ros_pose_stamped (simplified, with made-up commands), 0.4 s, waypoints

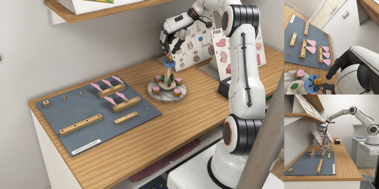R 695 -258 245, 16 -1 -99, 48 88 7, 4, tips 30 47 177, 29 83 177, 9 62 106, -14 57 93, -31 55 85. Base. Camera -215 617 898, 63 -49 -60, -59 -80 4
pose: {position: {x: 0.6949, y: -0.2582, z: 0.2447}, orientation: {x: 0.248, y: 0.965, z: 0.014, w: 0.081}}
gripper: {position: 0.0037}
thumb: {thumb_x: 0.0298, thumb_y: 0.0474, thumb_z: 0.1767}
index: {index_x: 0.0294, index_y: 0.0829, index_z: 0.1772}
middle: {middle_x: 0.0090, middle_y: 0.0619, middle_z: 0.1060}
ring: {ring_x: -0.0139, ring_y: 0.0566, ring_z: 0.0935}
little: {little_x: -0.0305, little_y: 0.0552, little_z: 0.0848}
base: {forward: 0.0000, left: 0.0000, turn_left: 0.000}

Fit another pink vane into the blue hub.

pose: {position: {x: 0.6894, y: -0.1848, z: 0.2641}, orientation: {x: 0.189, y: 0.979, z: 0.015, w: 0.069}}
thumb: {thumb_x: 0.0297, thumb_y: 0.0465, thumb_z: 0.1769}
index: {index_x: 0.0294, index_y: 0.0839, index_z: 0.1777}
middle: {middle_x: 0.0090, middle_y: 0.0619, middle_z: 0.1059}
ring: {ring_x: -0.0140, ring_y: 0.0567, ring_z: 0.0935}
little: {little_x: -0.0302, little_y: 0.0552, little_z: 0.0849}
base: {forward: 0.0005, left: -0.0002, turn_left: 0.000}
